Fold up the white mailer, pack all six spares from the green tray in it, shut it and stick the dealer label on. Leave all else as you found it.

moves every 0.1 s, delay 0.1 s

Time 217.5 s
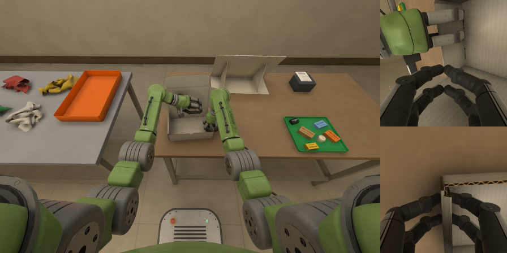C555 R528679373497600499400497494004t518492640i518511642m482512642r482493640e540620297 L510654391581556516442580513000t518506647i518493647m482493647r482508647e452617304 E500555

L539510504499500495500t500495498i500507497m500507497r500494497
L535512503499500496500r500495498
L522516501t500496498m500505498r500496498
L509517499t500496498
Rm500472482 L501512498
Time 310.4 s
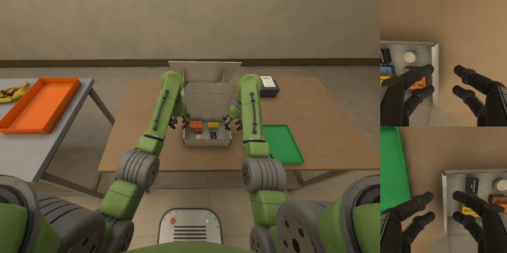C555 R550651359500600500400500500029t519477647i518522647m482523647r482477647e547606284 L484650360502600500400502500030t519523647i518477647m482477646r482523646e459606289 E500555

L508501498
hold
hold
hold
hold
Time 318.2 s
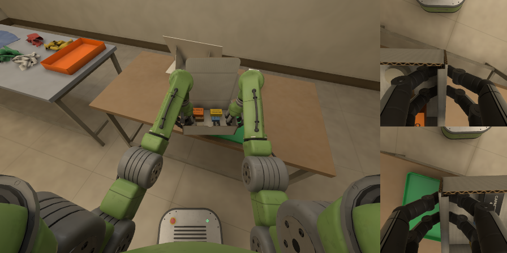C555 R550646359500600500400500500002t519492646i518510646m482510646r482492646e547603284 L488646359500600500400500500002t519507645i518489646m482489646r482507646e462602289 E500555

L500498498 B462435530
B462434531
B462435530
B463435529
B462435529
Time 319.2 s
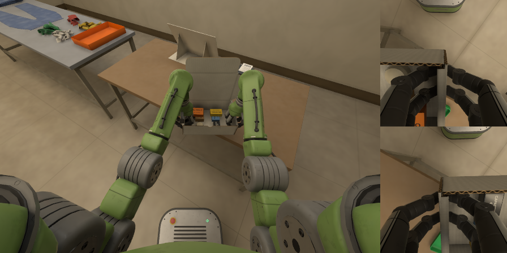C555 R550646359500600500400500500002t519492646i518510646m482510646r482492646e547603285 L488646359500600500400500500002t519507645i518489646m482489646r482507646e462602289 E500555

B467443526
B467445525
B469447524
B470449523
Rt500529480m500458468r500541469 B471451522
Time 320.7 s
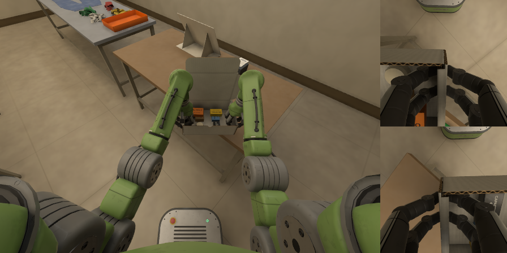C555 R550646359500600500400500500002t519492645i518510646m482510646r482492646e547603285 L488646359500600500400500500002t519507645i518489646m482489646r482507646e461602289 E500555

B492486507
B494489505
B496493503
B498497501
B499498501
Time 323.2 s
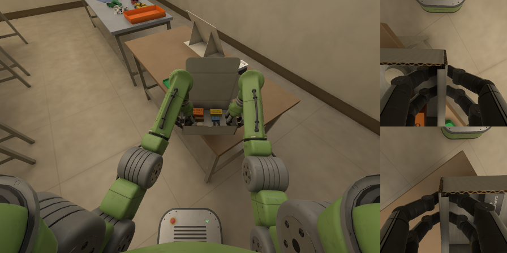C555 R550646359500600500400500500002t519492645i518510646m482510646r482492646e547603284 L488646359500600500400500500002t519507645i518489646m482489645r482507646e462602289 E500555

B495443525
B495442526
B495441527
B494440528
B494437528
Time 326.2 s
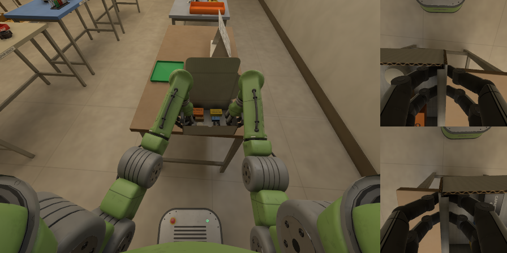C555 R550646359500600500400500500002t519492645i518510646m482510646r482492646e547603284 L488646359500600500400500500002t519507645i518489646m482489645r482507646e462602288 E500555

B495446524
B495448523
B496451522
Rt500529481i500457469m500457467r500541470 B496452521
B496455520
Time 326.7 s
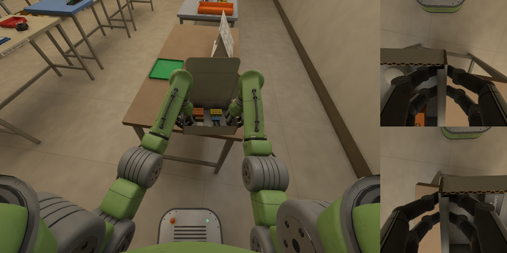C555 R550646359500600500400500500002t519492645i518510646m482510646r482492646e547603284 L488646359500600500400500500002t519507645i518489646m482489645r482507646e462602289 E500555

B496457520
Lr500462473 B496460518
B496462517
B496465516
B496468515
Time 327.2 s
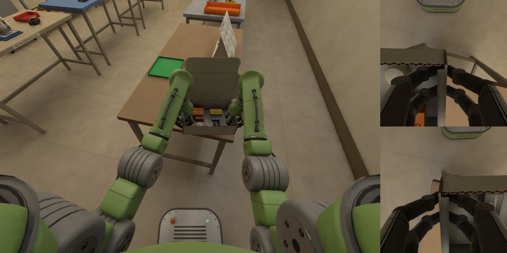C555 R550646359500600500400500500002t519492645i518510646m482510646r482492646e547603284 L488646359500600500400500500002t519507645i518489646m482489645r482507646e462602289 E500555

B497471513
B498473512
B498476511
B498479509
B498483508
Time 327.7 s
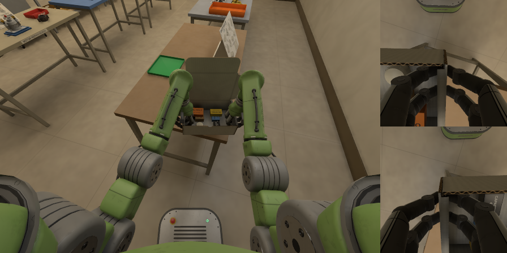C555 R550646359500600500400500500002t519492645i518510646m482510646r482492646e547603284 L488646359500600500400500500002t519507645i518489646m482489645r482507646e462602289 E500555

B498486507
B498488505
B499491504
B500494502
hold
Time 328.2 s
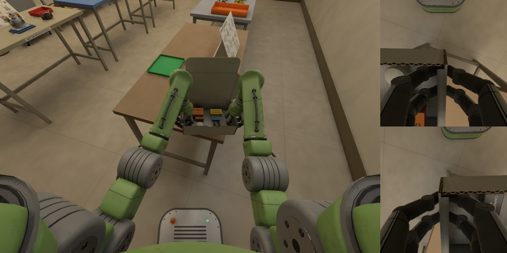C555 R550646359500600500400500500002t519492645i518510646m482510646r482492646e547603284 L488646359500600500400500500002t519507645i518489646m482489645r482507646e462602289 E500555

B500497502
B499494505
B499487508
B499481512
B498475516
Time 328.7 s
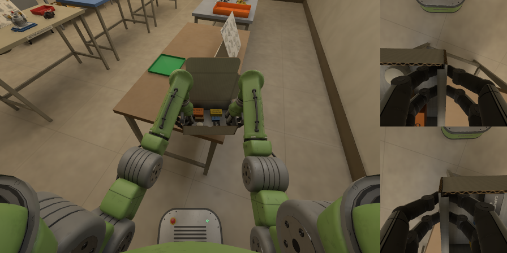C555 R550646359500600500400500500002t519492645i518510646m482510646r482492646e548603284 L488646359500600500400500500002t519507645i518489646m482489645r482507646e463602288 E500555

B498470519
B498464523
B498460526
B498455529
B498451531
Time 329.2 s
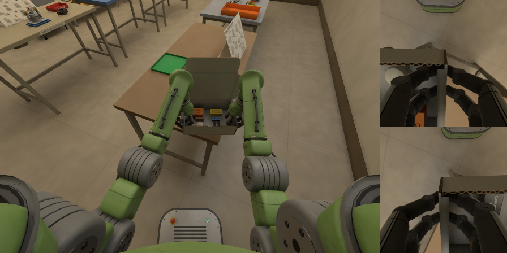C555 R550646359500600500400500500002t519492645i518510646m482510646r482492646e547603284 L488646359500600500400500500002t519507645i518489646m482489645r482507646e462602288 E500555

B498447533
B498444536
B497440539
B497439539
B498436540
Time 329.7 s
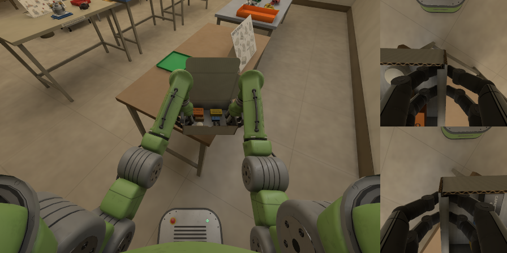C555 R550646359500600500400500500002t519492645i518510646m482510646r482492646e547603284 L488646359500600500400500500002t519507645i518489646m482489645r482507646e462602289 E500555

B498435542
B498434543
B498433543
B498433542
B497434542
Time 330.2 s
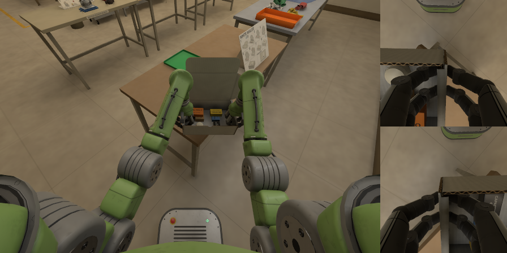C555 R550646359500600500400500500002t519492645i518510646m482510646r482492646e547603284 L488646359500600500400500500002t519507645i518489646m482489645r482507646e462602289 E500555

B497436541
Li500542470r500463474 B498437540
B498440539
B498442537
B498445535
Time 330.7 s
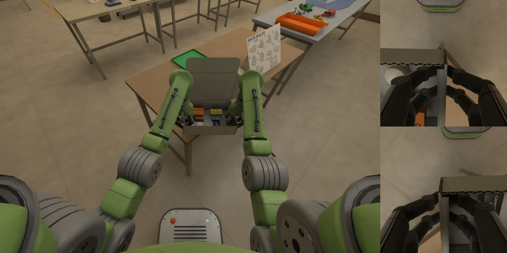C555 R550646359500600500400500500002t519492645i518510646m482510646r482492646e547603285 L488646359500600500400500500002t519507645i518489646m482489645r482507646e462602289 E500555

B498449533
B497453530
B497457527
B498462524
B499468521
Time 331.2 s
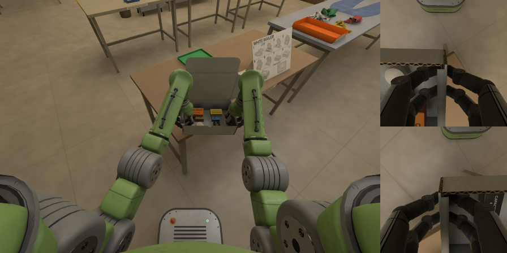C555 R549646359500600500400500500002t519492645i518510646m482510646r482492646e546603284 L487646359500600500400500500002t519507645i518489646m482489645r482507646e461602288 E500555

B499473518
B499478514
B499484510
B499490507
hold
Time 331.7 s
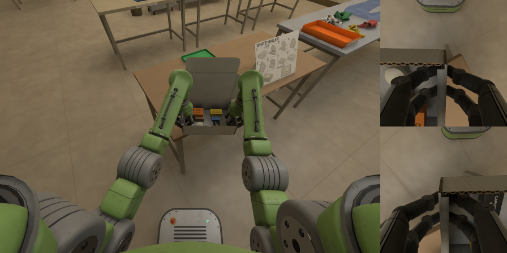C555 R549647359500600500400500500002t519492645i518510646m482510646r482492646e547603284 L487646359500600500400500500002t519507645i518489646m482489645r482507646e462602288 E500555

hold
hold
hold
hold
hold
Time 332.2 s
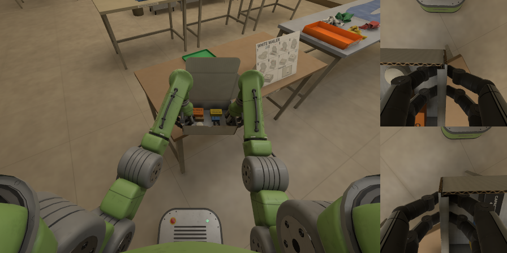C555 R550646359500600500400500500002t519492645i518510646m482510646r482492646e547603284 L488646359500600500400500500002t519507645i518489646m482489645r482507646e462602288 E500555

hold
hold
hold
hold
R499495499e500496502 L499496499e500496501
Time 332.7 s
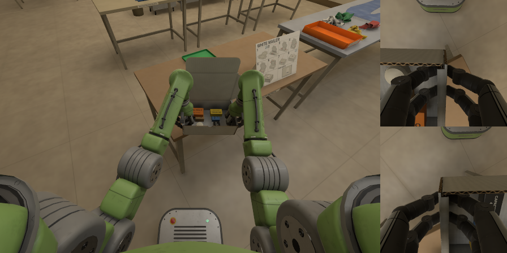C555 R550646359500600500400500500002t519492645i518510646m482510646r482492646e547603284 L488646359500600500400500500002t519507645i518489646m482489645r482507646e462602288 E500555

R500491499e500492502 L500491499e500492501
R500489499e500491501 L500489498e500491502
hold
hold
L499499499
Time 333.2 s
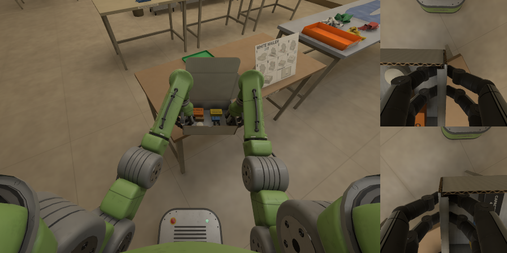C555 R550646359500600500400500500002t519492645i518510646m482510646r482492646e547603284 L488646359500600500400500500002t519507645i518489646m482489645r482507646e462602288 E500555

hold
hold
hold
B506501500
B517502500
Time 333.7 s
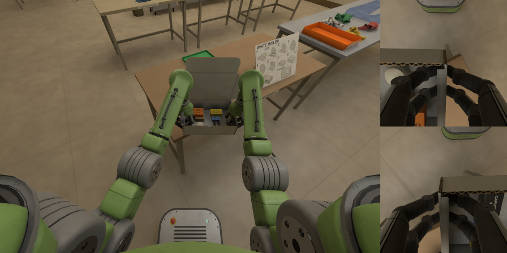C555 R550646359500600500400500500002t519492645i518510646m482510646r482492646e547603284 L488646359500600500400500500002t519507645i518489646m482489645r482507646e462602288 E500555

B529503500
B538503500
B543504500
B544504500
Rm500457466r500541471 B539504500
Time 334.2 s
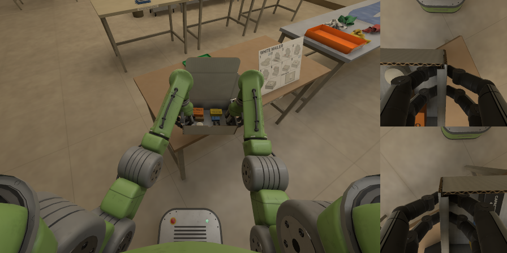C555 R550647359500600500400500500002t519492645i518510646m482510646r482492646e547603285 L488646360500600500400500500002t519507645i518489646m482489645r482507646e462602289 E500555

B530503500
B519502500
R500496493
hold
hold
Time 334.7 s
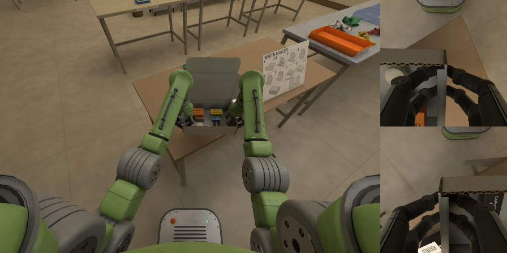C555 R550646358500600500400500500002t519492645i518510646m482510646r482492646e547603282 L488646358500600500400500500002t519507645i518489646m482489645r482507646e462601286 E500555

hold
hold
hold
hold
Li500542469m500541468r500463475
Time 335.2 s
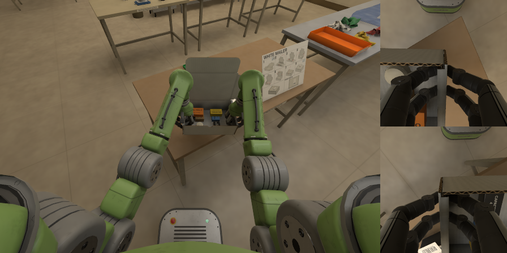C555 R550647359500600500400500500002t519492645i518510646m482510646r482492646e547603284 L488646359500600500400500500002t519507645i518489646m482489645r482507646e462602288 E500555

hold
hold
R489507512 L489507511
R479516525 L479516525
R475519531 L475520531
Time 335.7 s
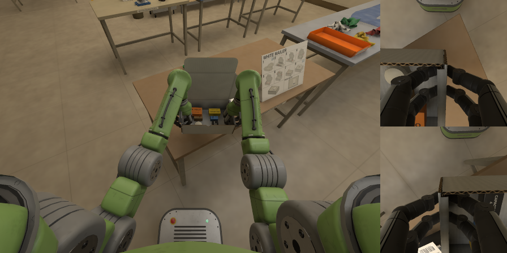C555 R547649363500600500400500500002t519492645i518510646m482510646r482492646e546604287 L485648363500600500400500500002t519507645i518489646m482489645r482508646e461602291 E500555

R475519531 L475520531
R475518529 L475519529
R475517527 L476518527
R475517528 L476517527
R476518528 L477518527
